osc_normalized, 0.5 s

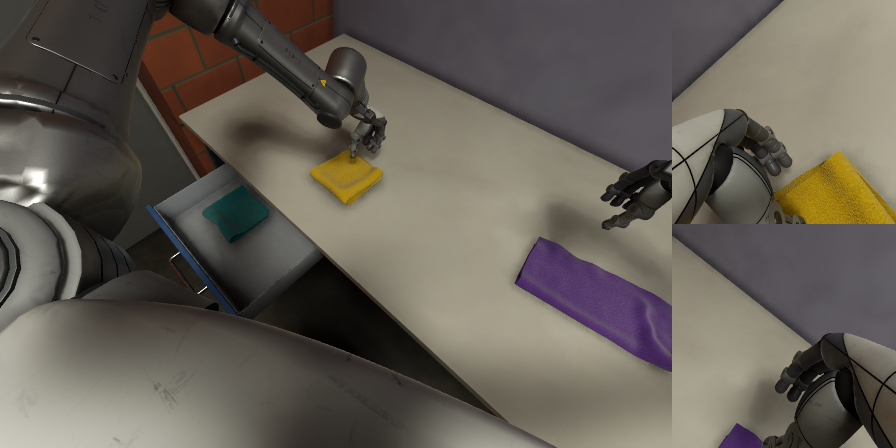R 571 -326 1016, 3 10 -99, 98 -20 1, 46, tips 14 20 134, 25 82 135, 6 82 135, -11 82 131. L 674 169 892, -19 11 -98, -86 47 22, 51, tips 13 -17 134, 25 -85 135, 7 -84 135, -11 -85 132. Base. Head 22 58. Camera 121 24 1431, 49 20 -85, 37 -93 0

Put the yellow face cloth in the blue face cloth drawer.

[-0.001, 0.005, 0.002, 0.000, 0.000, 0.000, 0.13, 0.000, 0.000, 0.000, 0.000, 0.000, 0.000, 0.000, 0.000, 0.000, 0.000, 0.000, 0.000, -0.431, 0.212, 0.056, -0.184, -0.367, 0.077, 0.01, 0.000, 0.000, 0.000, 0.000, 0.000, 0.000, 0.000, 0.000, 0.000, 0.000, 0.000, 0.000, 0.000, 0.000, 0.000, 0.000, 0.000]
